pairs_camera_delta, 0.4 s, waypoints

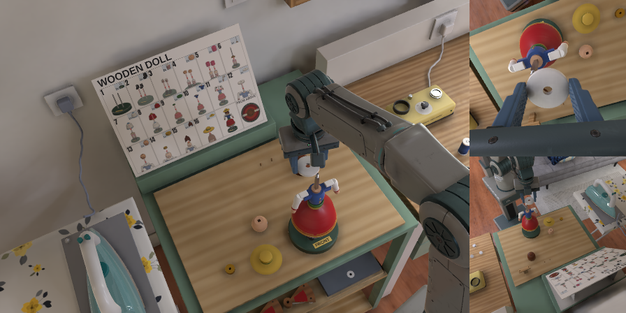R 156 17 1020, 11 56 82, -98 21 -1, 48. Camera 1201, -10 -56 -82

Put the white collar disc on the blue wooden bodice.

position x=+23 y=+17 z=+16 rotation rx=+0.0 ry=-0.1 rz=+0.1 grip=-3
